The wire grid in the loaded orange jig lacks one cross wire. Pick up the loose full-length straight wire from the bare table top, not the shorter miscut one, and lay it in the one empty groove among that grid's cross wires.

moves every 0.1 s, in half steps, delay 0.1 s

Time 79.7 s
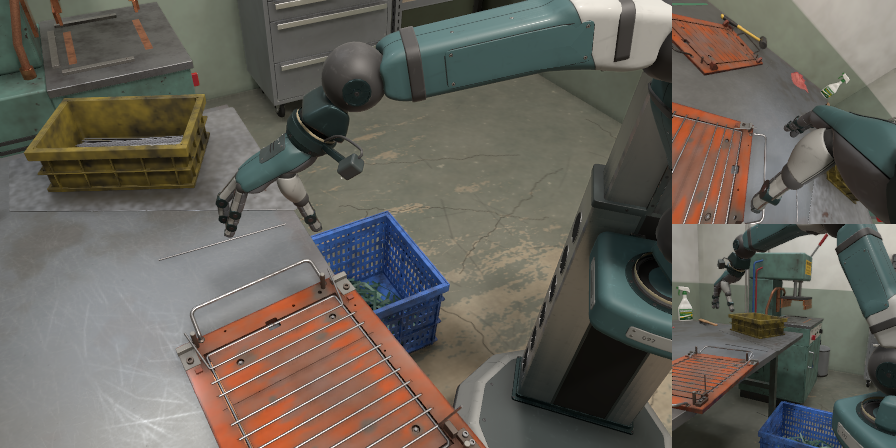C542 R479619382500600500400500498096t515488623i521606624m504606625e596559388

hold
Rm500498500
Ri498500500m500481499
Ri496500500m500456485
Ri495500500m501444462
Rm502458456
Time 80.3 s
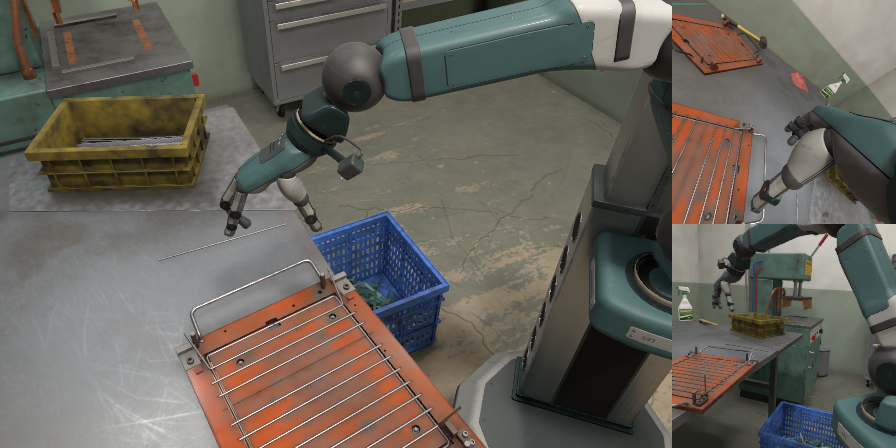C542 R479620382500600500400500498086t515488623i518605624m504573618e596559388

Ri498500500m502481468
Rm501496486
Rm501499493
Rt500501500i499499500m500500495
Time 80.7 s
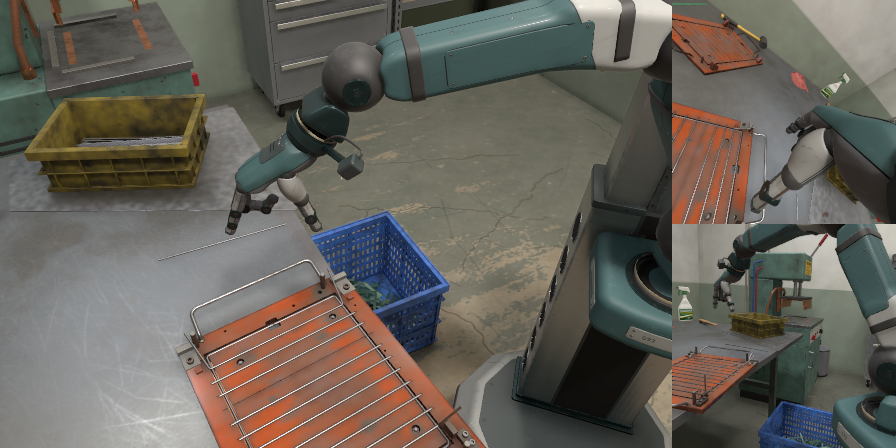C542 R479620382500600500400500498072t515488623i516605624m506544578e596559388

R492508513499502504500t500511501i499489501
R477524533499506511500t500514501
R468536552498510513500t500514499i500485496
R464540564498514513500t500511493i500487489
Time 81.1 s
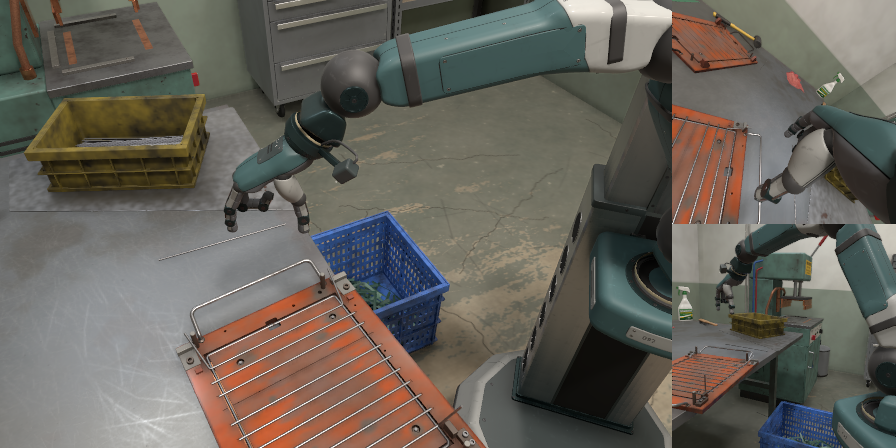C542 R476623387495600500400495502055t515499624i515595625m506544574e596559388

R463544573500514513500t500513485i501486483
R463550581501514510500t500511485i501489487
R466554584500516506500t501511489i501490493
R471554585499516503500t501512494i501490498
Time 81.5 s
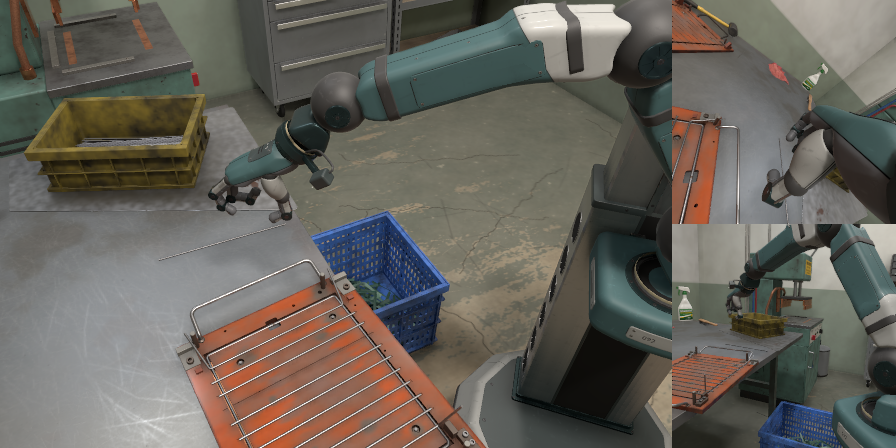C542 R468633402488599500402488512030t516515610i516577608m506544574e590563393

R475554586498514501500t501508498i501495500
R477556585499514498500t501503499i501496500
R480560582498514494500
R485560576498512492500
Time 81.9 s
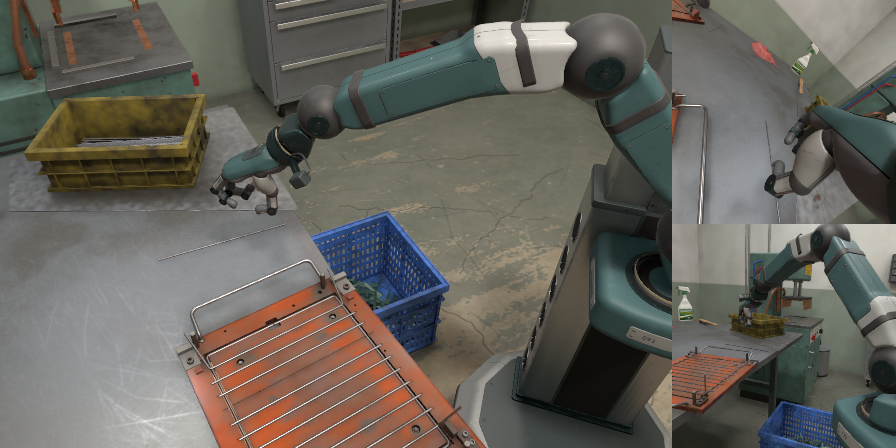C542 R462645420489599500403489523018t517523606i517569608m506544574e581570399

R490556568498512492500t500503500
R494550561498510492500t499503499i500495498m500500499
R498546551497508490500t500502500i499500500m500499500
R498540540497506490500t500504499i500495498m500500499
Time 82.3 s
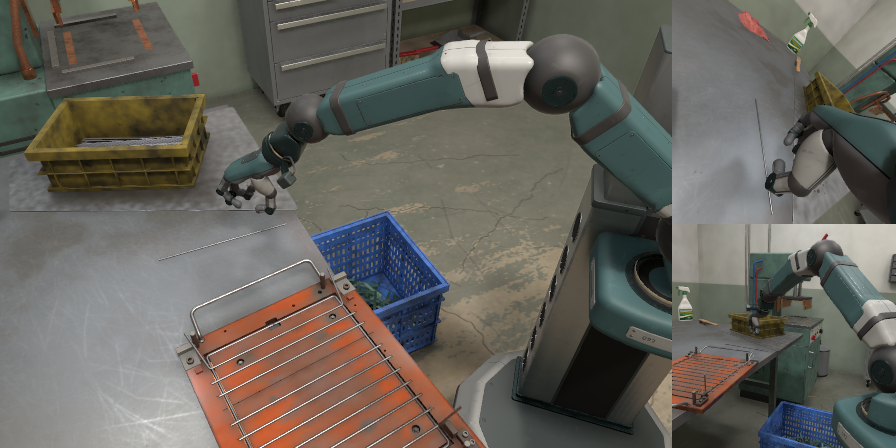C542 R461657434495600498405496531014t517526606i517566607m506544574e573578406

R500526527498504494500t500500501i499502501m500500501
R502510512
hold
Rt500499500i500501500
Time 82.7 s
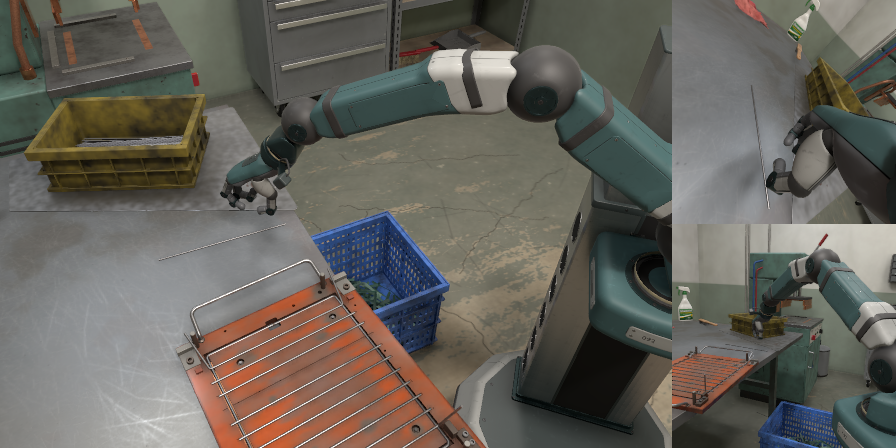C542 R461662438499600497406500534014t517526607i517567608m506543574e570583409

R500500500
R500510500
R499528498
R497540499
R497544499
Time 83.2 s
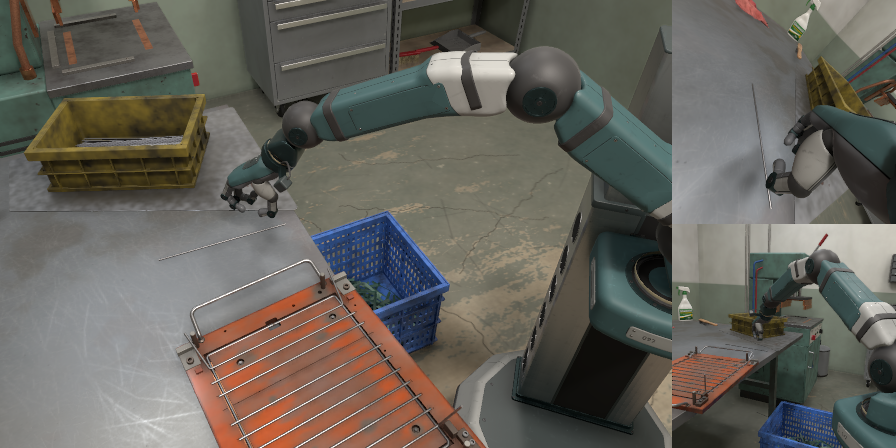C542 R461665438499600497406500534015t517526606i517568608m506543574e570584409

R499540498
R499534498
R500530500
R500524500
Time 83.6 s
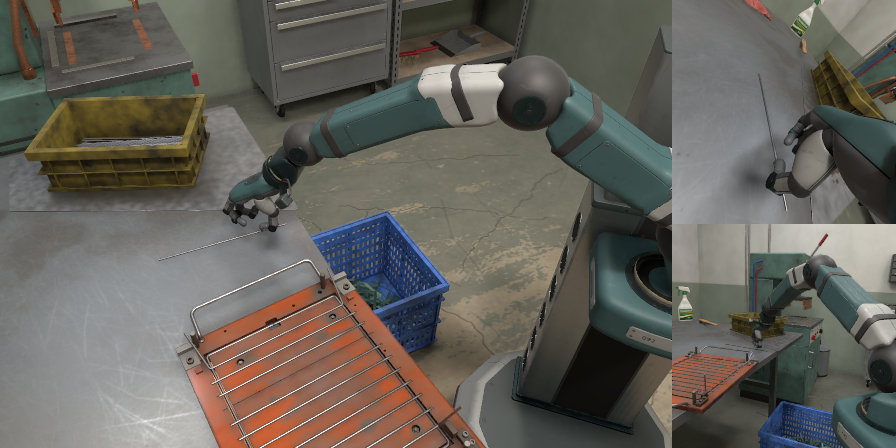C542 R460673438499600497406500533015t517526606i517568608m506543574e567587409

R500514500
hold
hold
R502504493504494499500t501505500i500496500
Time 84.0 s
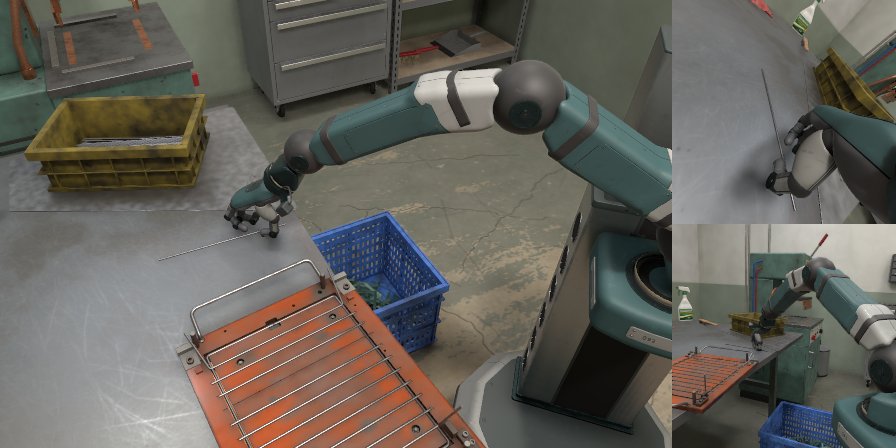C542 R460676438499600497406500534015t517526606i517568607m506543574e567589410

R505504490506490498500
R503504491503492497500i501496500
R501504496i501496501
Rt500501500i500497501
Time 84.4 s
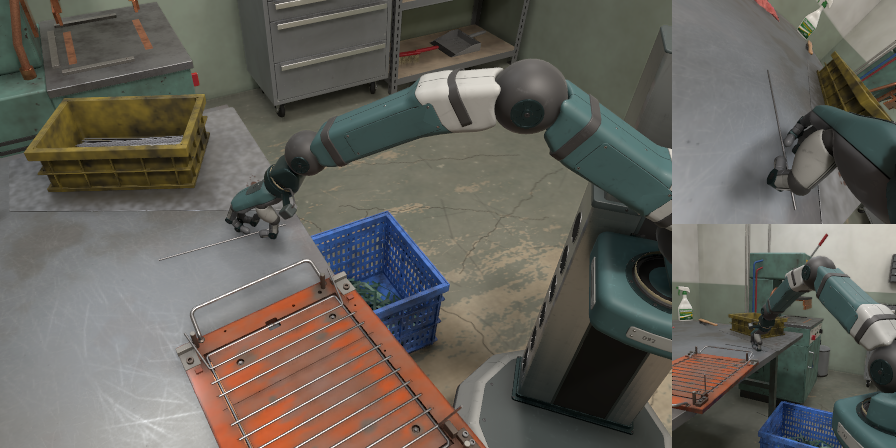C542 R461676437500600500404500529008t517530606i518564607m506543574e567588409

Rt500502500i500496501
Rt500503500i500496500
Rt500503500i500496500
Rt500503500i500496500
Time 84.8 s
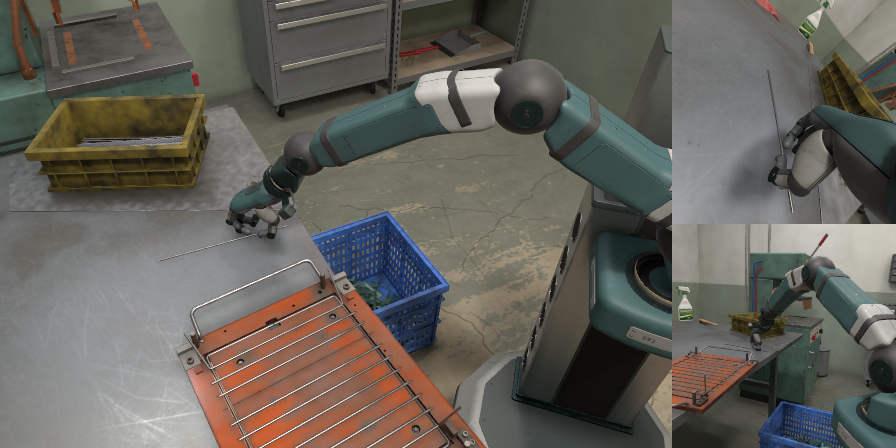C542 R460676437500600500404500529004t517532606i518560607m506543574e567588409

Rt500503500i500496501
Rt500503500i500496501
Rt500503500i500496501
Rt500503500i500498500
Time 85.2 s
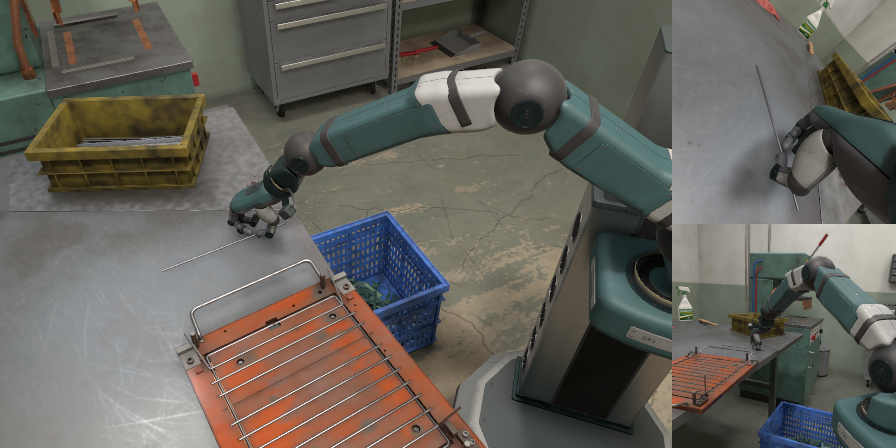C542 R460676437500600500404500529000t517535606i519556607m506543574e567588409

Rt500503500i500501500
Rt500503500
Rt500504500
Rt500504500
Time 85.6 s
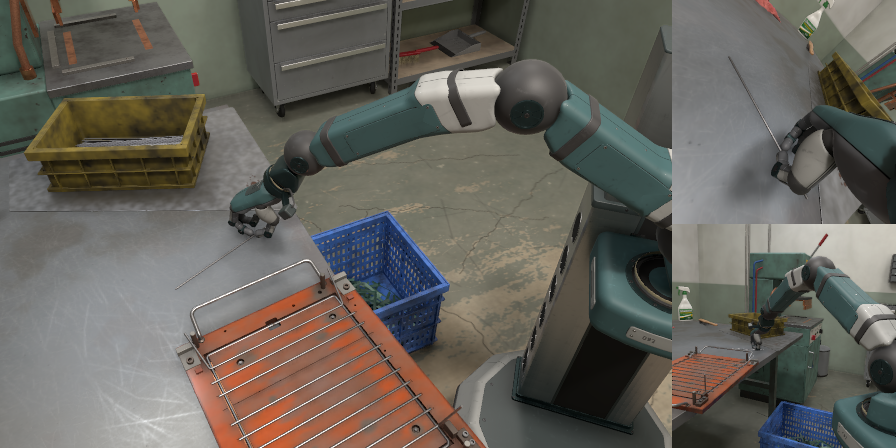C542 R461676437500600500404500529000t517539606i519556607m506543574e567588409

Rt500500499i500499500
Rt501501498i501497499m500500497
hold
Ri500498500m500500497
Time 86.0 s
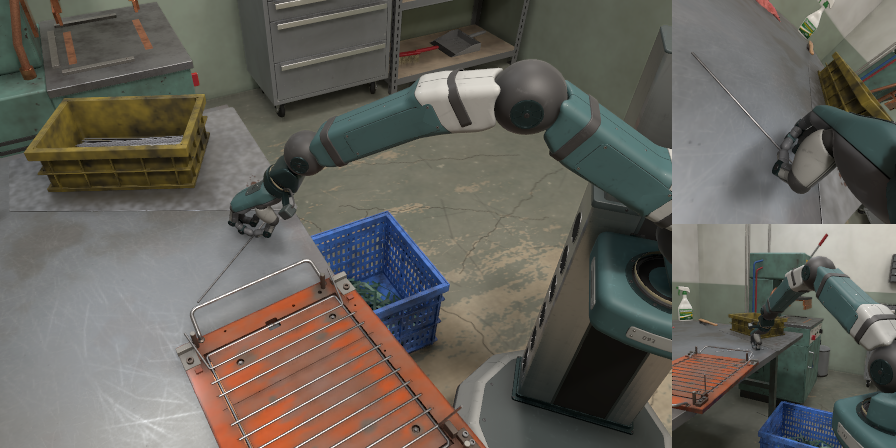C542 R461676437500600500404500529000t517540606i519555607m506544574e567588409

Rt500502499m500500497
Rm500500497
Rm500500497
Rm500500497
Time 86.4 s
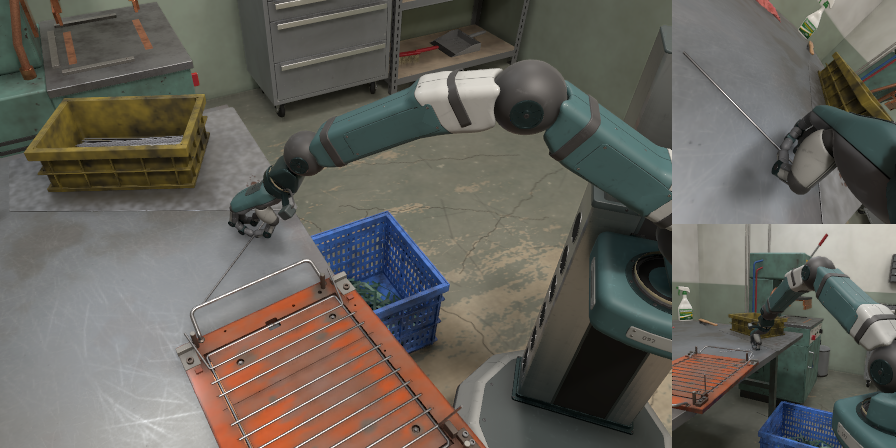C542 R461676437500600500404500529000t518540606i519554606m506544570e567588409

hold
Rm500500497
hold
hold
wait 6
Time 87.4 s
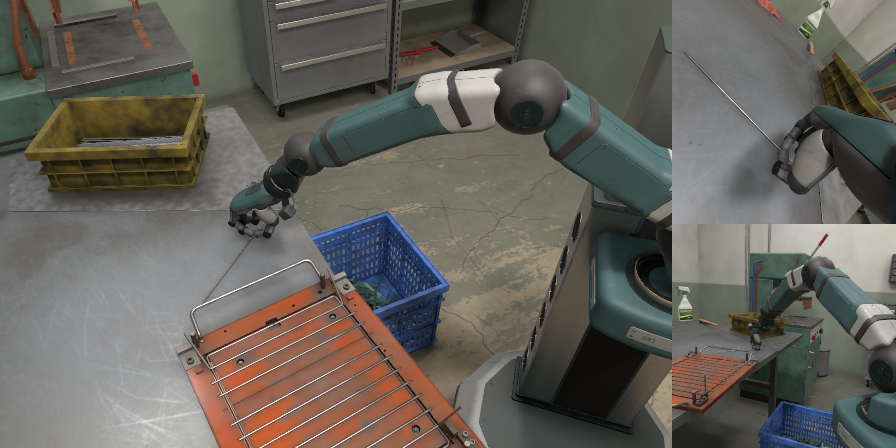C542 R461676437500600500404500529000t518540606i519554607m506544565e567588409

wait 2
R503498501500500500500t501506497i501495498m500501500
R503492501t502511494i502491495
R501482502498504501500t502513492i502489493m500501499
R500474500494510500500t501513492
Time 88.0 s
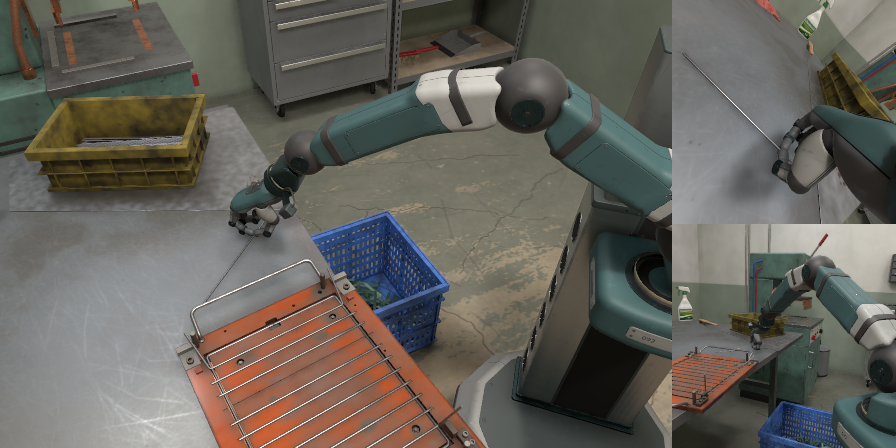C542 R461675437500600500404500529000t518541606i521554607m506544565e567588409

R500470500487516500500i500488493m500500498
R500468500485522500500
R501466502484524501500i501488492
R503464501482526502500
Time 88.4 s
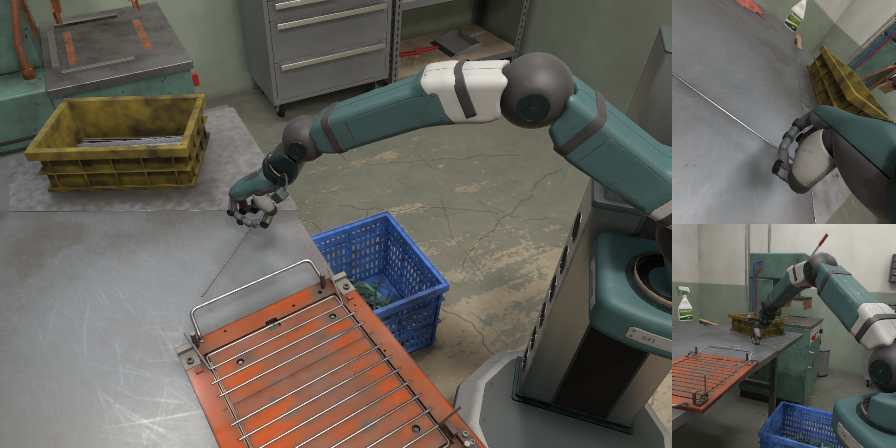C542 R461669436499599490409503542000t518541606i520554607m506545563e568586409

R500464500482526502500
R500468500484524501500
R500480500
R502492499497504499500
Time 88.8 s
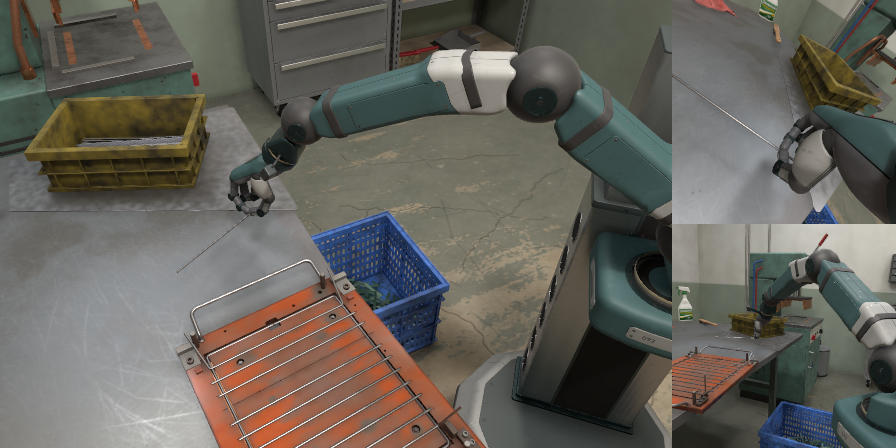C542 R461662436495598479418508556000t517541606i519554607m506545563e570583409

hold
R500500500
R501498497500500500500
R515490487497504499500
R531482473492506496500
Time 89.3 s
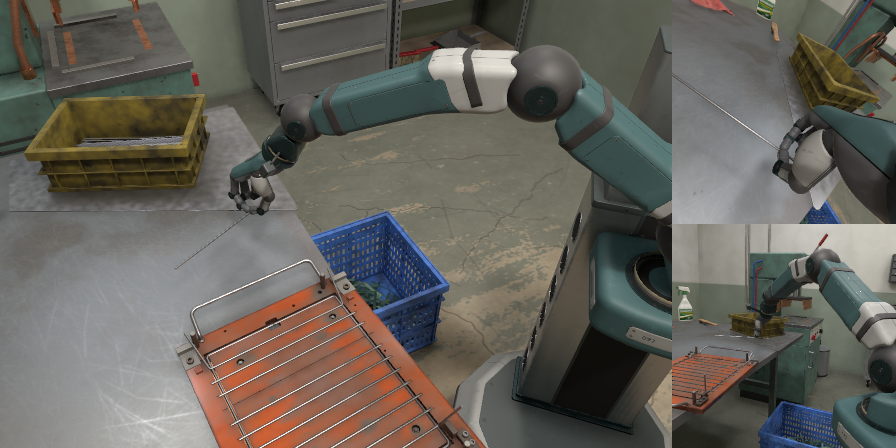C542 R461661436495597478418509557000t517541606i519554607m506545563e570583409

R543476463490508495500
R549476455489510493500
R557480448486512490500
R564482444486512488500
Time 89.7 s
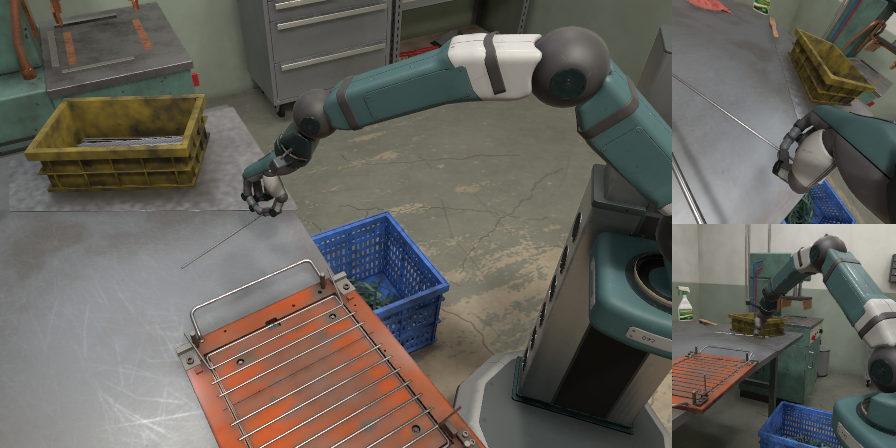C542 R469657428497596472422515561000t517541606i519554607m506545563e577575405

R570484438486514488500
R576488429485514486500
R579492426485514486500
R579498426486514483500
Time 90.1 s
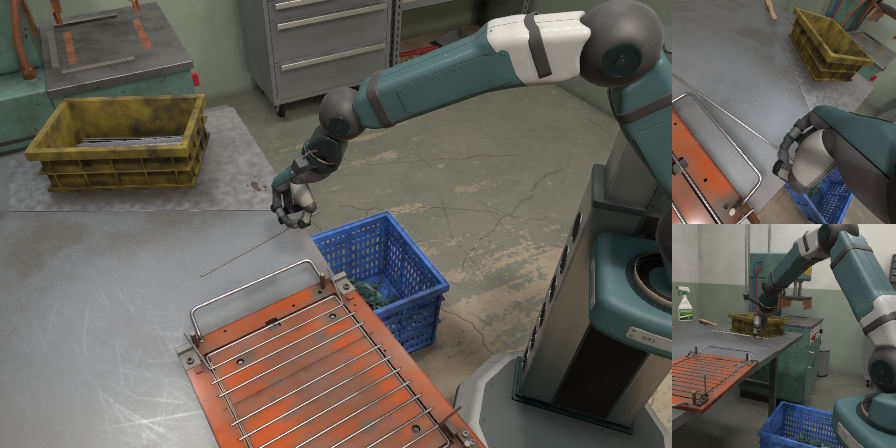C542 R485653415501592462431528566000t517541606i519554607m506545563e587565399

R580504428486514483500
R577510427488514483500
R574516430491512484500
R570522436491510486500
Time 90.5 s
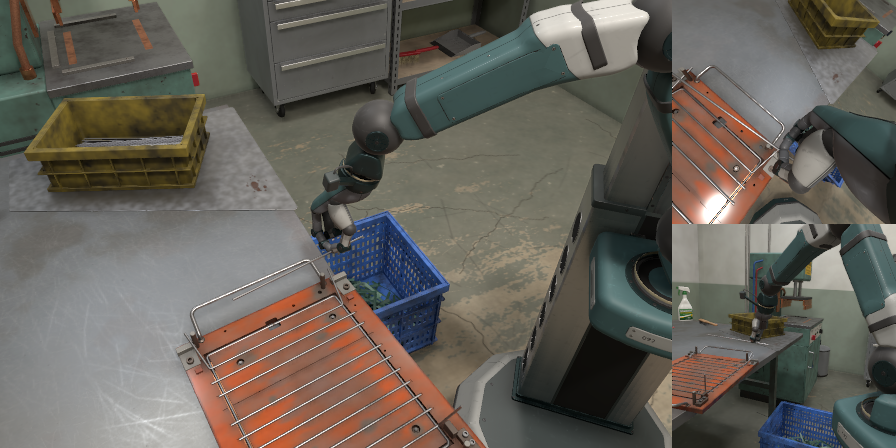C542 R502654399506588453442542570000t517541606i519554607m506545563e598558394

R561526442493508485500
R554530447496508487500
R545532456496506489500
R537532465497504490500
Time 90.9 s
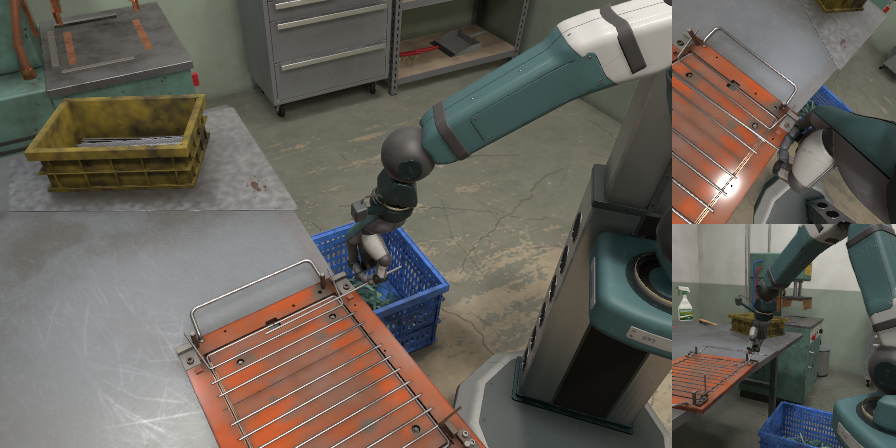C542 R516659386511584448452551571000t517541606i519554607m506545563e603556390

R529532472498502494500
R520530479499502496500
R513518487
R503506495499500498500t502512493i502487491
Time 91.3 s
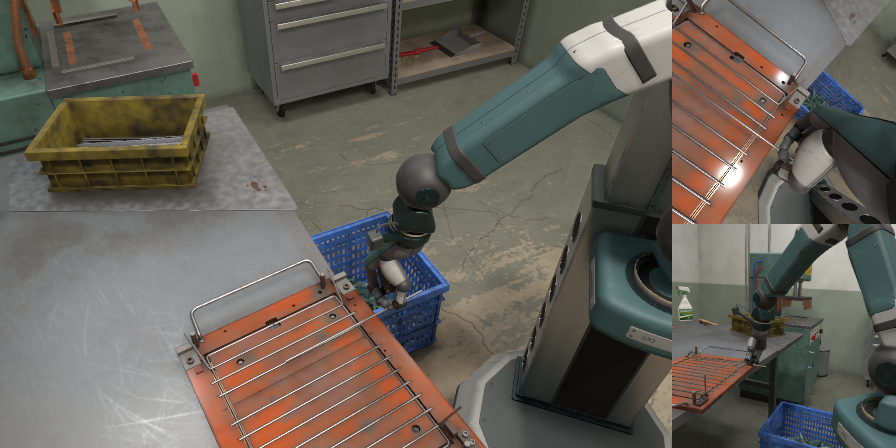C542 R523666380514583446456554572000t517541606i519554607m506545563e603556389

R500500500
hold
R500500500
R502510499
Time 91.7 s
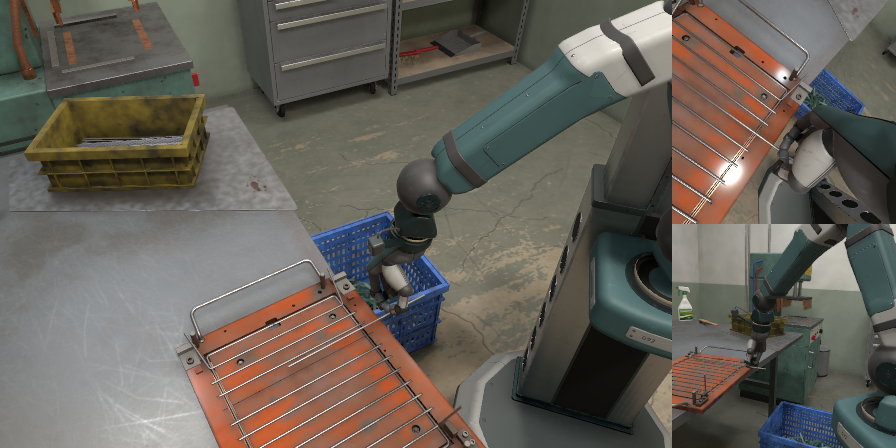C542 R523667379515583446457554572000t518541606i520554608m506545563e603556388

R502520499501500502500
R502524499
R500520500
R500514500
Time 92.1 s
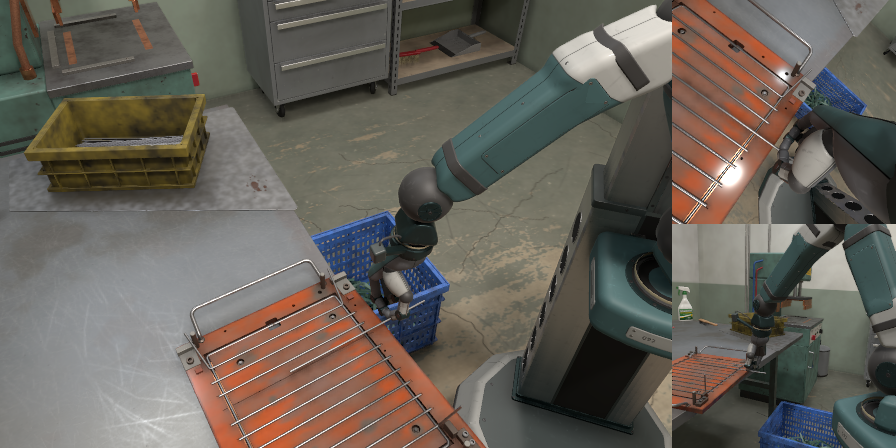C542 R524671379514583446456554572000t518541606i520554608m506545563e601556388

R500508500499500498500
R500504500
hold
hold
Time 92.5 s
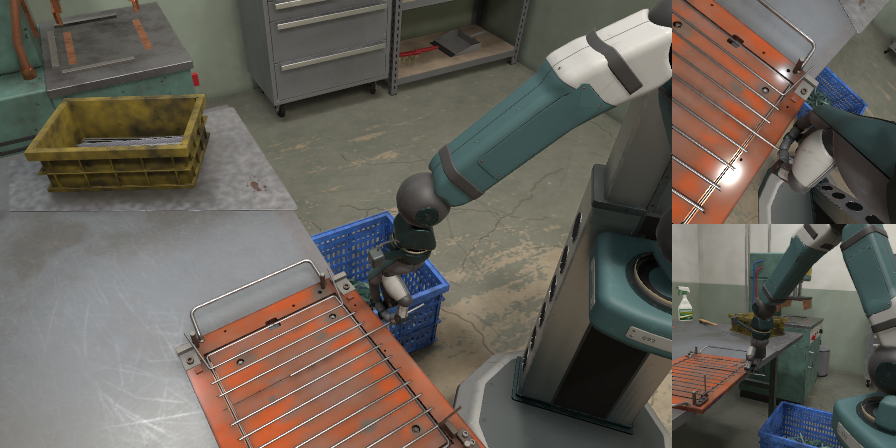C542 R523673379515583446457554572000t518541606i520554608m506545563e600557388

hold
R500500500499504496500t501506497i501493496
R500498500498508494500t501500500i500499500
Rt500498500i500502500
R500498500t500496500i500505500
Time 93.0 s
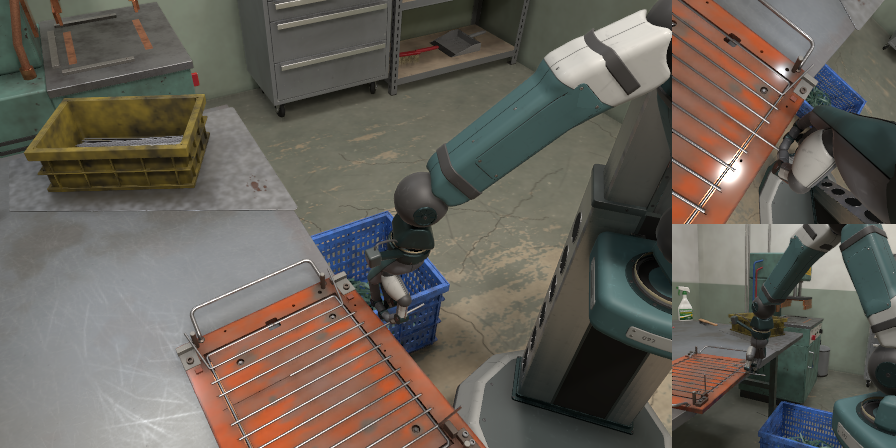C542 R523672379515582445460556573000t518541606i520554608m506545563e599557388

R500496500t500489500i499511500m500499503
R501494502t498480501i497521500m500500506
R502490506500502500500t496475508i496524508m500498507
R504486511t496481508i497519508m500500506
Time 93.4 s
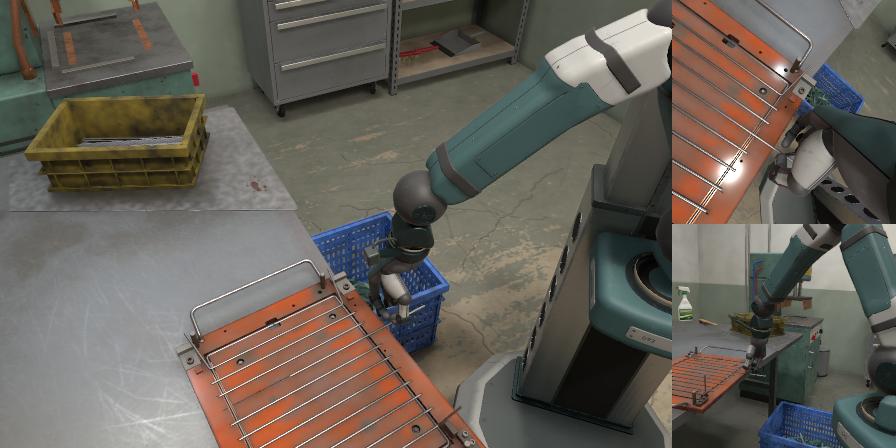C542 R523672379515582445460556573009t517530606i519565608m506544566e599557388

R511484513t497488506m500500505
R519484515499500498500
R530484514501498497500t500498501m500500503
R536486514501494497500
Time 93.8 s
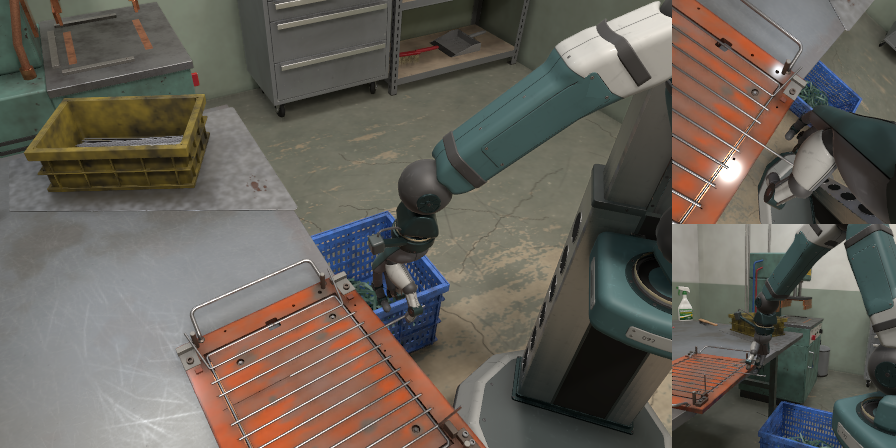C542 R526669382515582445462556573038t513511614i516584616m506544573e603556389

R542488514501492497500t502500500
R546488513501492497500
R547488510501492497500
R544492505501492497500
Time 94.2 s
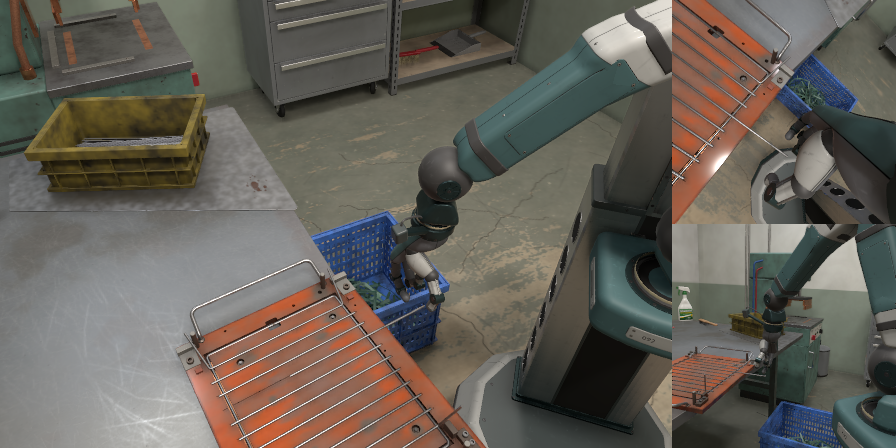C542 R535666385518582446459556572039t515510615i516584616m506543574e611553390

R537500497501492497500
R530508490499492498500
R523510486500494500500
R514510485500496500500
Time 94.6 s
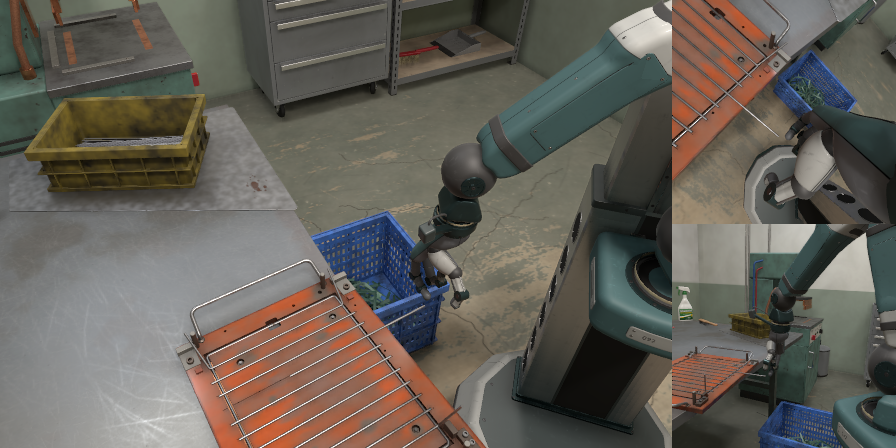C542 R543665384522583448455556570039t515510615i516584616m506543574e617551389

R507506489
hold
hold
hold
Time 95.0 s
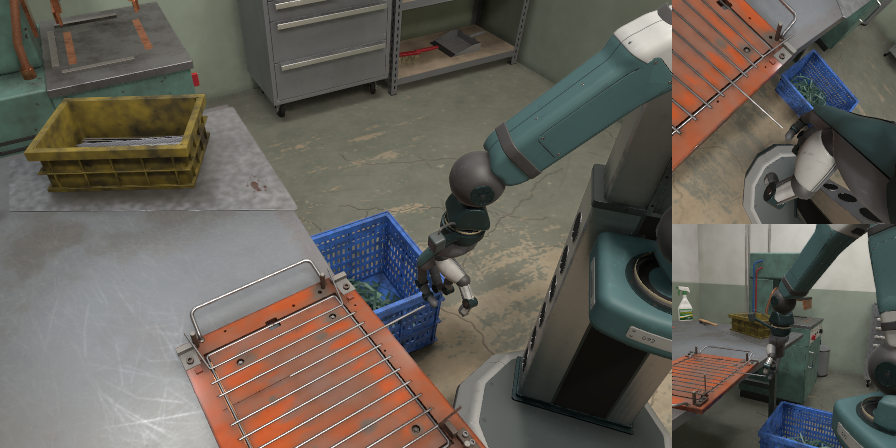C542 R545667382523582449454556569039t515510615i516584616m506543574e618551389

R492500496
R486500490
R481500487499500498500
R477500486
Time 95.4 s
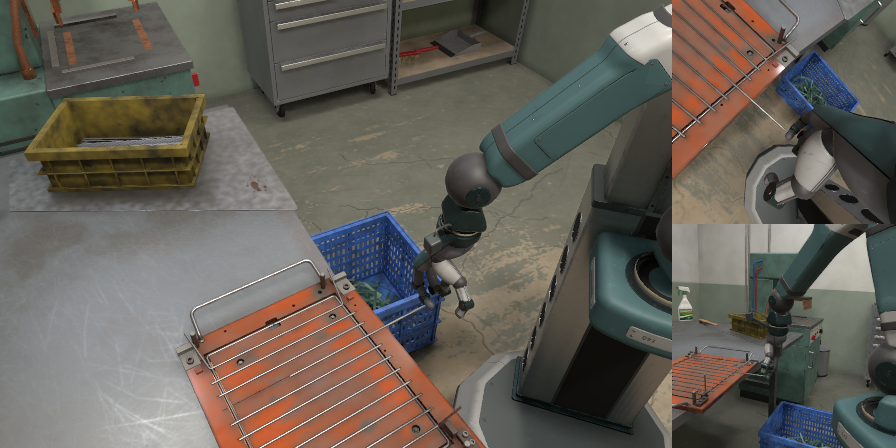C542 R543667381523582448454556569039t515510615i516584616m506543574e616551389

R472500484
R469500481
R466500479
R464500480499500498500
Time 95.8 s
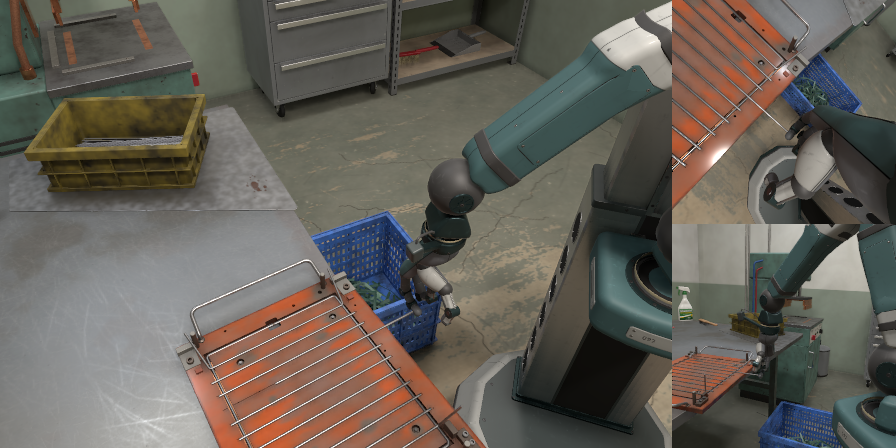C542 R537667377524582448454557569039t515510615i516584616m506543574e611553388

R467500481
R471500482
R476500485
R481498487
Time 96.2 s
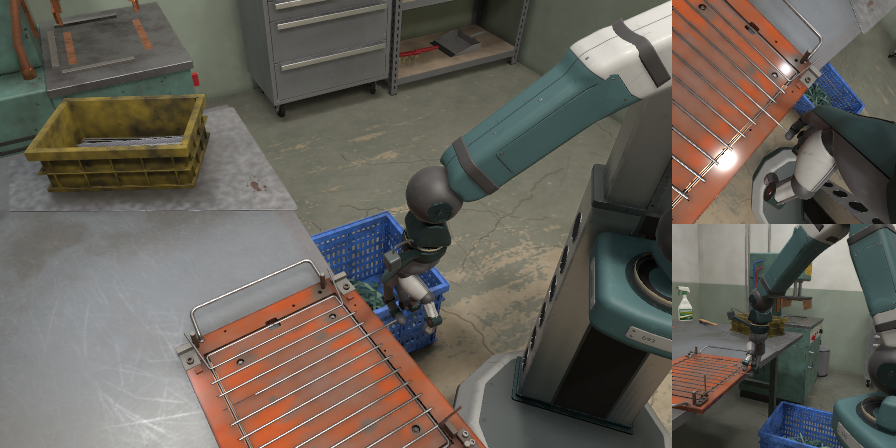C542 R530667374525582448455557568039t515510615i516584616m506543574e605555387

R487494492
R492490496
R492492496500500500500
R490496495
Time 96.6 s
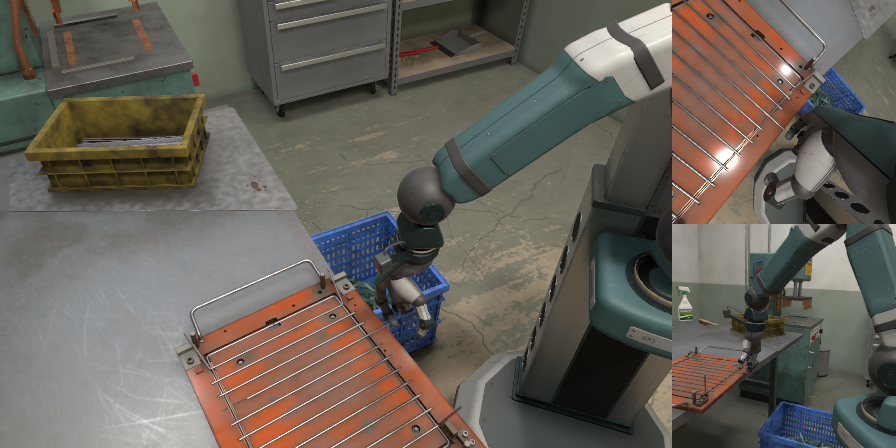C542 R528665372525582448455557568039t515510615i516584616m506543574e603556386

R487500492
R487500492
R492500494
hold
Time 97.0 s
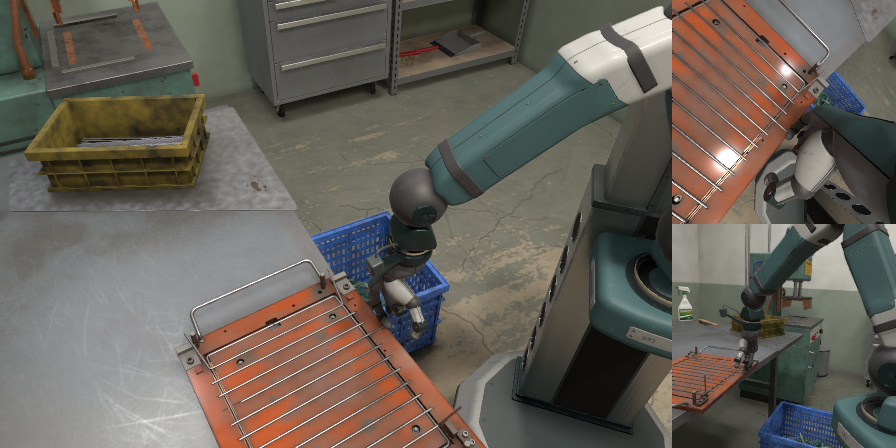C542 R525665370525582448455558568039t515510615i516584616m506543574e601556386

Ri499500500
hold
hold
hold
R494500496
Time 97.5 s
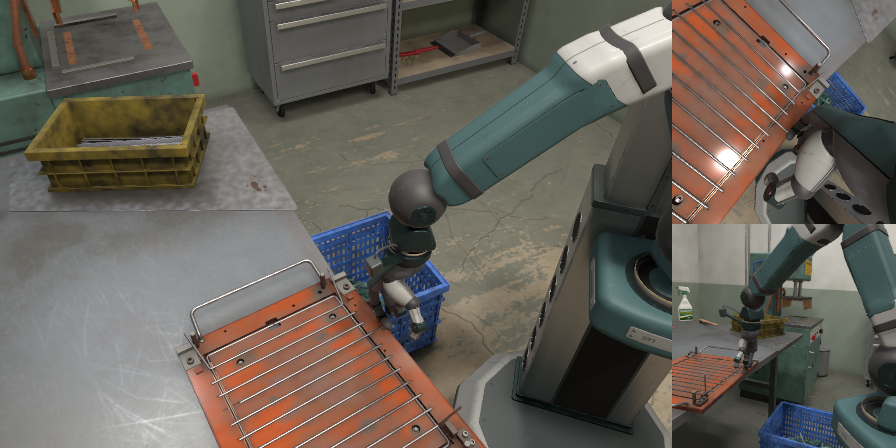C542 R525665370525582448455558568039t515510615i515584616m506543574e601556386

R489500493
R487500492
R489500491i501500500
R491500490
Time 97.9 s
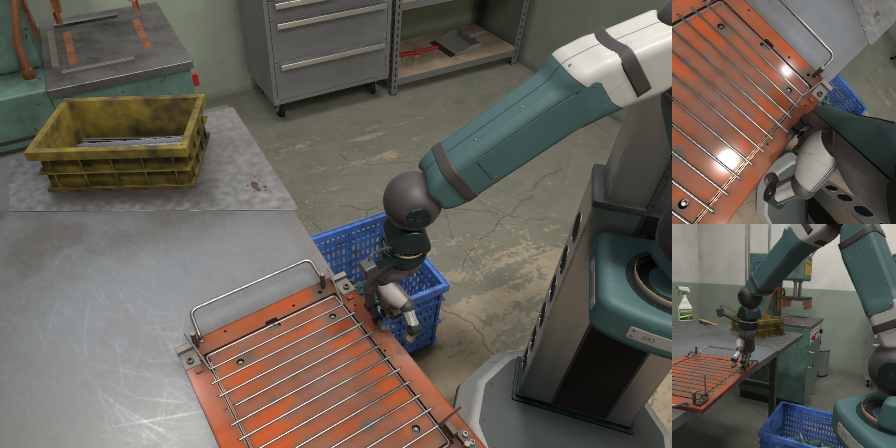C542 R523665369525581448455558568039t515510615i515584616m506543574e600557385

R489500493
R492500494
R494500496
hold
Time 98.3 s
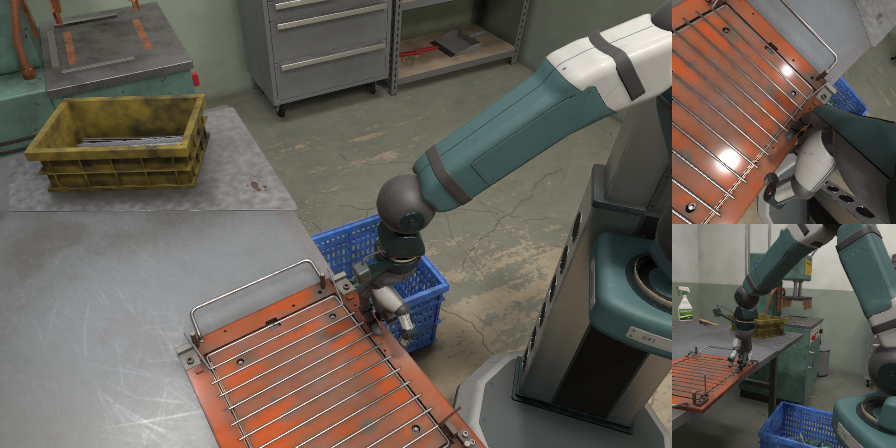C542 R521665367525581448455558568038t515510615i515584616m506543574e598558385

hold
hold
R505490503
R510480505
R511468507499496504500
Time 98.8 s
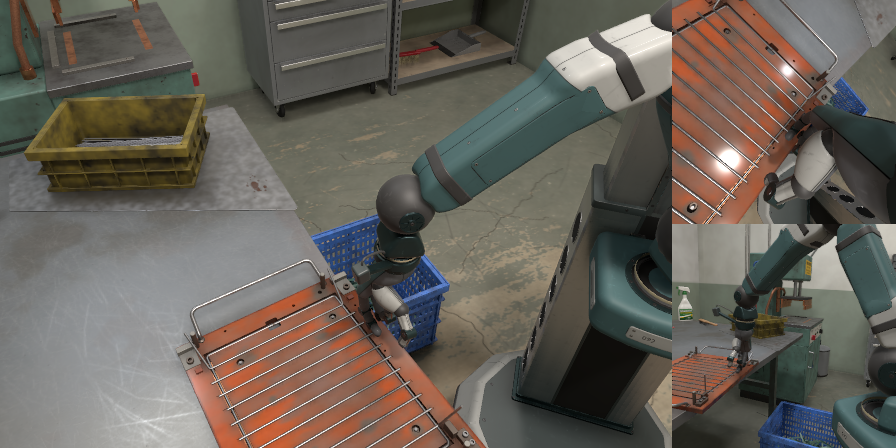C542 R521665367525581448455558568038t515510615i516584616m506543574e598558385

R511460507501490510500
R510452505500484515500
R509446503501480516500
R511440503503478516500
